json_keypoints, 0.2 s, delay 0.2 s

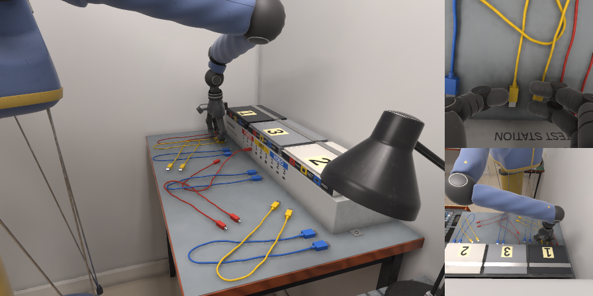R 764 -144 28, 11 6 -99, 41 91 10, 27, tips 0 -25 158, 15 24 160, -15 24 160. Camera -112 -1038 464, 66 66 -36, 70 -71 -1
{"arm": {"points": [751.1, -151.1, 147.0, 754.6, -165.0, 25.6, 773.9, -122.6, 30.3], "thumb": [0.0, -25.3, 158.5], "index": [15.2, 24.0, 159.8], "middle": [-15.2, 24.0, 160.0]}}

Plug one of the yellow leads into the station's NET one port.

{"arm": {"points": [750.2, -152.9, 143.6, 754.4, -166.0, 22.2, 773.1, -123.4, 27.2], "thumb": [0.0, -25.5, 158.0], "index": [15.2, 24.3, 159.7], "middle": [-15.2, 23.9, 160.1]}}
